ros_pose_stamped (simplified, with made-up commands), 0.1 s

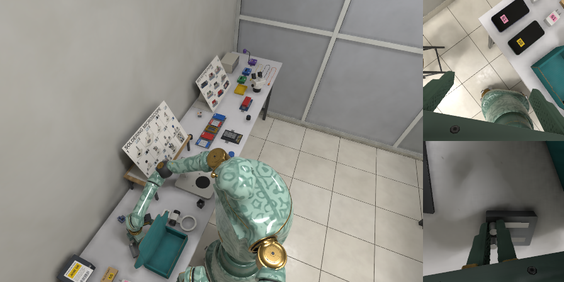R 556 -186 32, 17 6 -98, -38 93 -1, 11. L 407 215 293, 29 -2 -96, -9 -100 -1, 110. Base. Camera 392 451 1443, -25 -61 -75, -93 37 1
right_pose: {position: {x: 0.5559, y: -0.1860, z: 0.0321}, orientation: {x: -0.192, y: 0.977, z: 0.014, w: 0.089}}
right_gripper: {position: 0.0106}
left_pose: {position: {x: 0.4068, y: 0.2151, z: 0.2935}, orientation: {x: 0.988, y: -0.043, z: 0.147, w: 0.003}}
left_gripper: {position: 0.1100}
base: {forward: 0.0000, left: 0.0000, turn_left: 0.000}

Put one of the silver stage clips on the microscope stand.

right_pose: {position: {x: 0.5563, y: -0.1858, z: 0.0549}, orientation: {x: -0.198, y: 0.976, z: 0.015, w: 0.088}}
right_gripper: {position: 0.0000}
left_pose: {position: {x: 0.4061, y: 0.2156, z: 0.3109}, orientation: {x: 0.988, y: -0.043, z: 0.148, w: 0.003}}
base: {forward: 0.0000, left: 0.0001, turn_left: 0.000}
